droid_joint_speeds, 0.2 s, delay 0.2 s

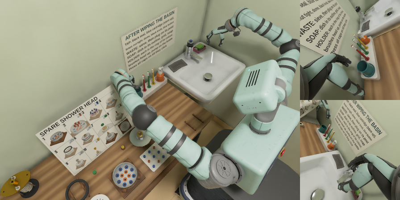R joints 77 100 -38 99 130 -87 31, 522 -381 313, 0 0 -100, 94 34 0, 52, tips 12 7 105, 17 71 106, 3 71 105. L joints 123 43 -125 55 -31 50 122, 704 126 187, 2 0 -100, -62 78 -1, 75, tips 12 4 105, 21 -83 105, 6 -83 105. Torso joints 166. Base. Camera 112 494 968, 46 -39 -80, -69 -73 -4

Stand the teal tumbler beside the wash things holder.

[0.01, -0.01, 0.00, 0.00, -0.01, -0.01, 0.01, 0.36, 0.000, 0.000, 0.000, 0.000, 0.000, 0.000, 0.000, 0.000, 0.000, 0.52, 0.29, -0.12, 1.10, -0.05, -0.53, 0.48, 0.07, 0.000, 0.000, 0.000, 0.000, 0.000, 0.000, 0.000, 0.000, 0.000, 0.000, 0.000, 0.000, 0.00]
